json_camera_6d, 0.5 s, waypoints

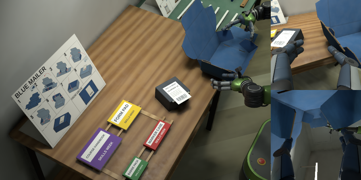R 519 -289 1991, -54 71 -46, 83 37 -41, 126, tips 0 -75 146, 12 74 146, -12 74 147. L 380 -49 1772, -65 -20 73, 73 -41 54, 66, tips 0 42 146, 12 -41 147, -12 -41 147. Base. Camera 1444, 0 -65 -76
{"right": {"position": [0.519, -0.289, 1.991], "rotation": [0.121, 0.604, 0.787, 0.835, 0.367, -0.410], "gripper": 0.126, "thumb": [0.000, -0.075, 0.146], "index": [0.012, 0.074, 0.146], "middle": [-0.012, 0.074, 0.147]}, "left": {"position": [0.380, -0.049, 1.772], "rotation": [-0.190, -0.889, -0.416, 0.732, -0.410, 0.544], "gripper": 0.066, "thumb": [0.000, 0.042, 0.146], "index": [0.012, -0.041, 0.147], "middle": [-0.012, -0.041, 0.147]}, "base": [0.000, 0.000, 0.000]}

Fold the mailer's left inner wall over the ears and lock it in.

{"right": {"position": [0.517, -0.278, 1.999], "rotation": [0.135, 0.610, 0.781, 0.798, 0.400, -0.450], "gripper": 0.126, "thumb": [0.000, -0.075, 0.146], "index": [0.012, 0.074, 0.146], "middle": [-0.012, 0.074, 0.147]}, "left": {"position": [0.380, -0.049, 1.772], "rotation": [-0.189, -0.889, -0.416, 0.732, -0.410, 0.544], "gripper": 0.066, "thumb": [0.000, 0.042, 0.146], "index": [0.012, -0.041, 0.147], "middle": [-0.012, -0.041, 0.147]}, "base": [0.000, 0.000, 0.000]}
